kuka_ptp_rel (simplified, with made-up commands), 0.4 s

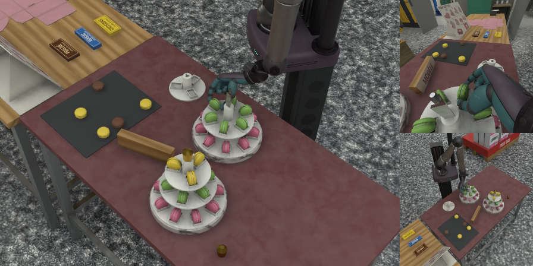R joints -75 39 -5 137 92 -49 48, 324 215 122, 53 35 -77, 55 -84 0, 25, tips 15 19 124, 15 74 125, 7 45 63, -10 43 56, -22 42 51. Torso joints 753. Base. Camera 665 1454 1439, -15 -64 -75, -98 22 1

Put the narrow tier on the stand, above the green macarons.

PTP_REL {A1 3.66, A2 -8.61, A3 -1.22, A4 0.98, A5 6.90, A6 -0.47, A7 -10.69}
GRIP(31.8)
SET_thumb({thumb_x -0.2, thumb_y -4.3, thumb_z 0.2})
SET_index({index_x -0.2, index_y 4.3, index_z 0.2})
SET_middle({middle_x 0.0, middle_y -1.4, middle_z 7.0})
SET_ring({ring_x 0.2, ring_y -2.1, ring_z 5.7})
SET_little({little_x -0.6, little_y -0.9, little_z 3.9})
